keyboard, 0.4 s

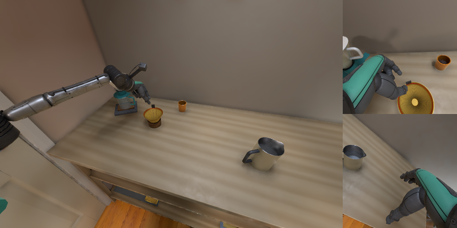R 498 247 91, 0 100 0, 26 0 96, 96, tips 15 -12 123, 21 106 124, 4 106 125, -13 107 122, -28 104 102. L -130 350 540, 41 91 1, 14 -5 -99, 17, tips 15 -25 125, 15 -70 126, 6 -44 74, -10 -40 66, -21 -39 60. Base. Head 15 33. Camera 479, -2 64 77, 100 4 0

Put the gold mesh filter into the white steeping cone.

L> d3 f6 w1 x1 thumb 0 -1 0 index -1 1 0
